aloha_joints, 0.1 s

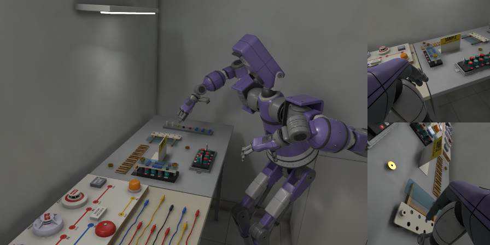R joints 84 125 -82 123 116 -21 -62, 321 -490 935, 23 -32 -92, 81 59 0, 15, tips 15 25 125, 15 68 126, 6 43 74, -10 41 66. L joints 115 96 -73 115 129 -73 -13, 361 298 1062, -27 -33 -91, -76 65 0, 96, tips 15 12 123, 21 -106 124, 4 -106 125, -13 -107 122. Torso joints 399. Base. Camera 1111 1122 1582, -42 -84 -35, -90 43 5
[2.016, 1.673, -1.280, 2.005, 2.259, -1.279, -0.234, 1.00, 0.015, 0.012, 0.123, 0.021, -0.106, 0.124, 0.004, -0.106, 0.125, -0.013, -0.107, 0.122, 1.464, 2.185, -1.430, 2.150, 2.021, -0.368, -1.081, 0.16, 0.015, 0.025, 0.125, 0.015, 0.068, 0.126, 0.006, 0.043, 0.074, -0.010, 0.041, 0.066, 0.399, 0.000, 0.000, 0.000]

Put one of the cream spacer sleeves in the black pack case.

[2.015, 1.674, -1.281, 2.002, 2.261, -1.280, -0.238, 1.00, 0.015, 0.012, 0.123, 0.021, -0.106, 0.124, 0.004, -0.106, 0.125, -0.013, -0.107, 0.122, 1.459, 2.187, -1.427, 2.154, 2.017, -0.365, -1.075, 0.16, 0.015, 0.025, 0.125, 0.015, 0.067, 0.125, 0.006, 0.043, 0.074, -0.010, 0.041, 0.066, 0.399, 0.000, -0.032, 0.000]
